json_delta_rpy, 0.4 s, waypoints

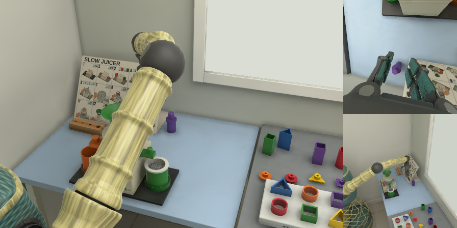R 897 -110 204, -5 -21 -98, 17 96 -22, 41. Base. Camera -293 -594 926, 80 28 -53, 32 -95 -1

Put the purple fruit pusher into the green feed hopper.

{"arm": {"position": {"x": 80.1, "y": -37.7, "z": -65.9}, "rotation": {"roll": 11.9, "pitch": -2.7, "yaw": -0.3}}}
